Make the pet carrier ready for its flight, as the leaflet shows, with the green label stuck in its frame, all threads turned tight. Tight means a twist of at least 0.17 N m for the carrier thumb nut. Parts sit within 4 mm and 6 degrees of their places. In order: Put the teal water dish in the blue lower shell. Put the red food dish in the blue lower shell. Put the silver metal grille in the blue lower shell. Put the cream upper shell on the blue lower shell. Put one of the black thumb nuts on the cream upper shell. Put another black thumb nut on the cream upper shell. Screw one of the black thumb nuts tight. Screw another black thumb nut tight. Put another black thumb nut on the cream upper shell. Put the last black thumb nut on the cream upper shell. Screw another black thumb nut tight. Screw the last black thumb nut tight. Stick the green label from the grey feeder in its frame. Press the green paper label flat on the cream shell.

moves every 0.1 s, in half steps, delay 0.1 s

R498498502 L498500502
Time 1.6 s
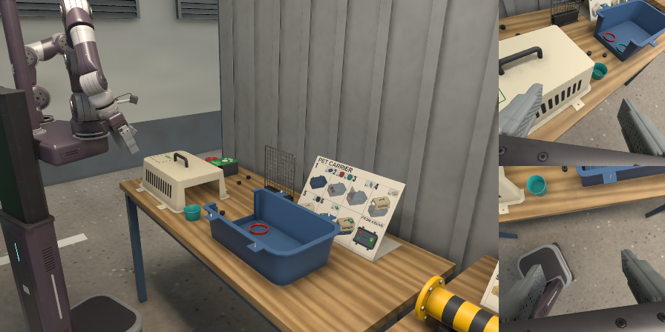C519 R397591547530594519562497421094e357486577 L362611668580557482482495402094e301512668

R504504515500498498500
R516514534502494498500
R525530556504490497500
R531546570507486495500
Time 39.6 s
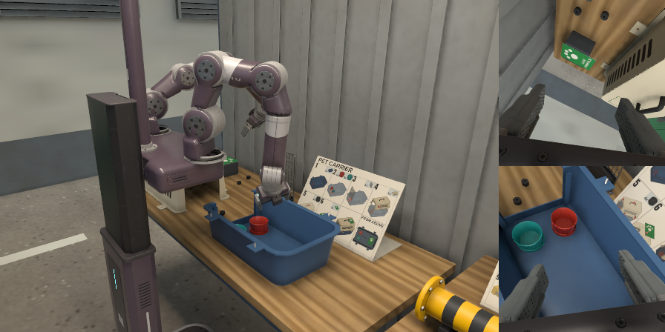C519 R518639547508570571593469520088e509530506 L498611691465567565430528434088e470529629

L498498498500500500500
hold
hold
B501493500
B503482500
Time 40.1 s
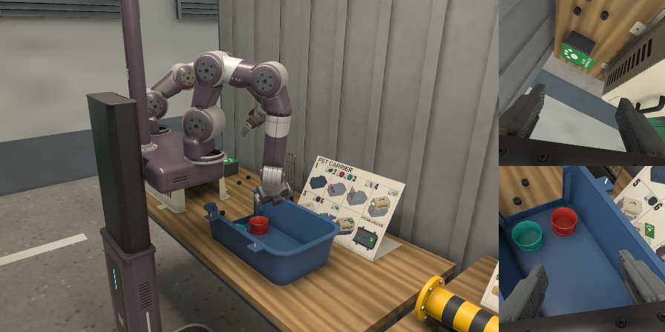C519 R518639547508570571593469520088e509530506 L498611691465567565430528434088e470529628

L502498496 B505470500
B506459500
B508450500
B509444500
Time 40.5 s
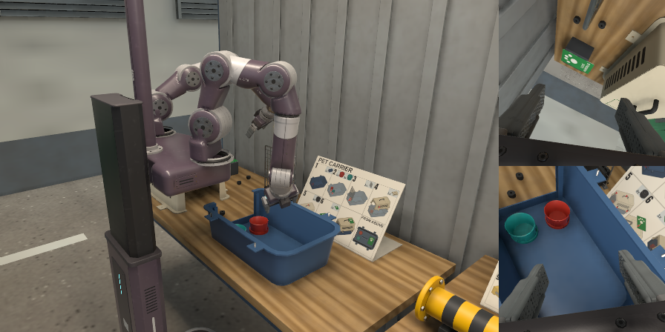C519 R528639537508570571593469520088e522530494 L508611681466568565430528434088e483530616

B509441500
B509440500
B509442500
B508449500
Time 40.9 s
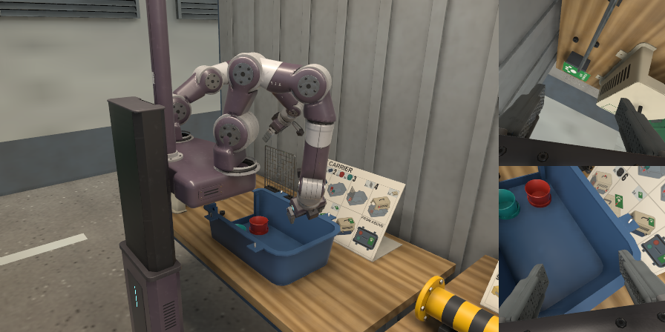C519 R547639518508570571593469520088e540530476 L527611662465567565430528434088e501530598

B507456500
B505466500
B503478500
B501491500
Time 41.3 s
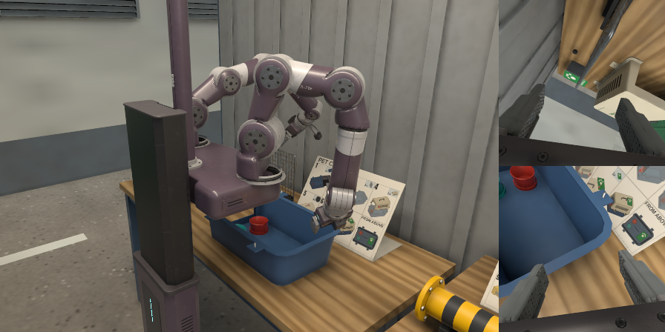C519 R560639505507570571593469520088e551530465 L540611650465567565430528434088e512530588

hold
hold
hold
hold
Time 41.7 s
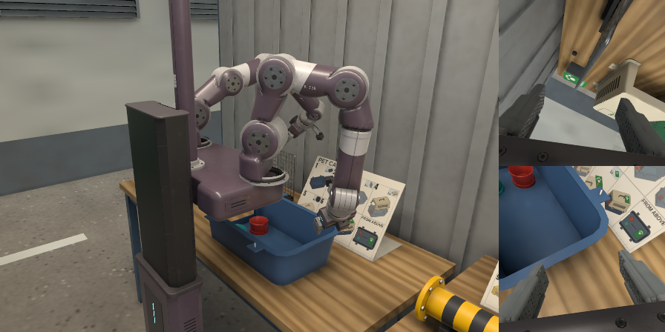C519 R560639506508570571593469520088e551530465 L540611650465568565430528434088e512530587

hold
hold
hold
hold
